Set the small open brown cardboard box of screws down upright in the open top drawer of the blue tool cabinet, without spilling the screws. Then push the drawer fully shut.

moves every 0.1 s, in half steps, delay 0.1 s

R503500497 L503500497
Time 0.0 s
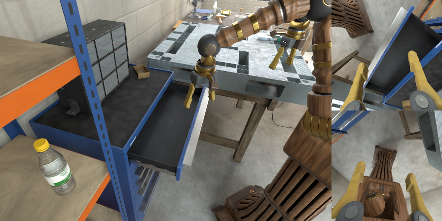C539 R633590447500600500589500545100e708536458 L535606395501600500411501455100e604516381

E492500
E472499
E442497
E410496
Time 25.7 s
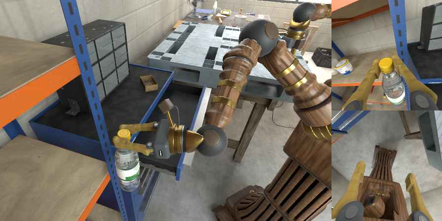C539 R633590446500600500589500545100e708536458 L472585328403515517517499599024e562538368

L420504467500492500500e469540489
L417504491e474540498
L418504507e476540503
L419502517501498502500e477540505
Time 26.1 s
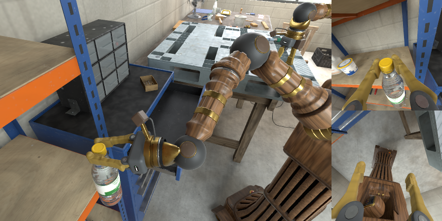C539 R633591446500600500589500545100e708536458 L458587320402516513513499599024e556544361

L419502522e476542503
L419504524e475546500
L419504524e475550493
L419502524
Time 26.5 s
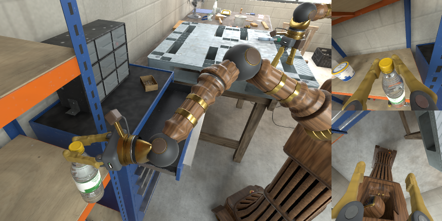C539 R633590446500600500589500545100e708536458 L444589323402516512512499599024e552550358

L419502524
L419502524
L423502522
L439502519
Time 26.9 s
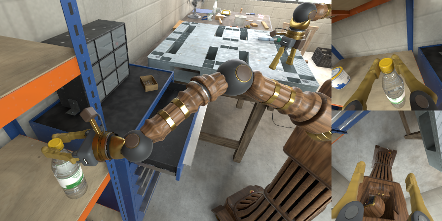C539 R633590446500600500589500545100e708536458 L430590327402516512512499599024e547558352

L457502516
L476504510
L490508507
L499510504
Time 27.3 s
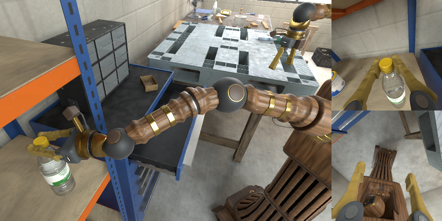C539 R632590446500600500589500545100e708536458 L420592329402515512512499599024e544567346

L505508503
L507504502
hold
L506496500499500498500
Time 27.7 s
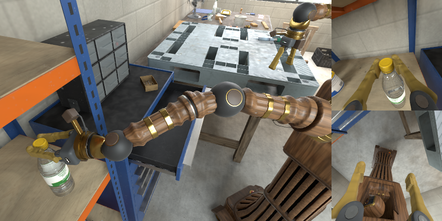C539 R632590446500600500589500545100e708536458 L419594329402515512512499599024e544569346

hold
hold
hold
hold
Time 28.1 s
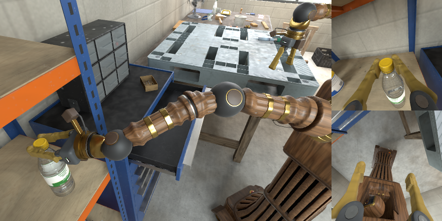C539 R633590446500600500589500545100e708536458 L419594330402516511512499599024e544569346

hold
hold
L509496501
hold
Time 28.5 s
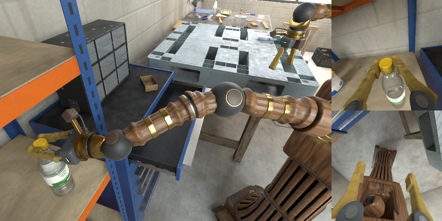C539 R633590446500600500589500545100e708536458 L419594330402516511512499599024e544569346

hold
hold
hold
L506498498
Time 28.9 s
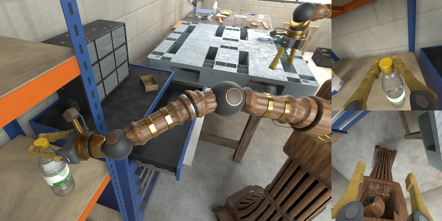C539 R633590446500600500589500545100e708536458 L419594330402516511512499599024e544569346

L506500498498500501535
hold
hold
hold
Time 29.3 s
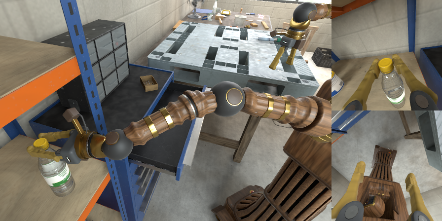C539 R633590446500600500589500545100e708536458 L419594330402516511512500599035e544569346

hold
hold
hold
hold
